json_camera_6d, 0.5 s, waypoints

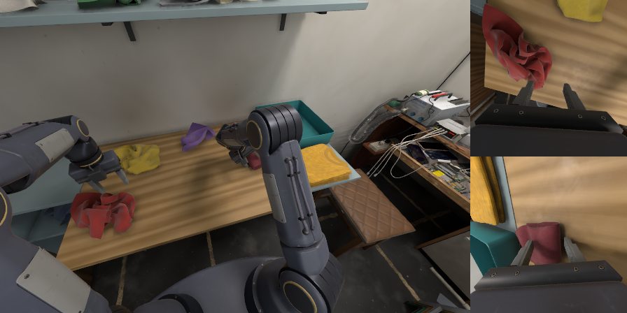R 80 17 814, 50 42 76, -78 60 18, 62. L -403 94 569, 0 68 73, 86 -37 34, 60. Base. Camera 1422, 0 -68 -73
{"right": {"position": [0.080, 0.017, 0.814], "rotation": [0.372, 0.683, -0.629, -0.782, 0.595, 0.184], "gripper": 0.062}, "left": {"position": [-0.403, 0.094, 0.569], "rotation": [-0.505, -0.632, 0.588, 0.863, -0.370, 0.343], "gripper": 0.060}, "base": [0.000, 0.000, 0.000]}

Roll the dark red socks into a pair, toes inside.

{"right": {"position": [0.085, 0.017, 0.818], "rotation": [0.379, 0.682, -0.626, -0.769, 0.608, 0.198], "gripper": 0.058}, "left": {"position": [-0.403, 0.094, 0.569], "rotation": [-0.505, -0.632, 0.588, 0.863, -0.370, 0.343], "gripper": 0.060}, "base": [0.000, 0.000, 0.000]}
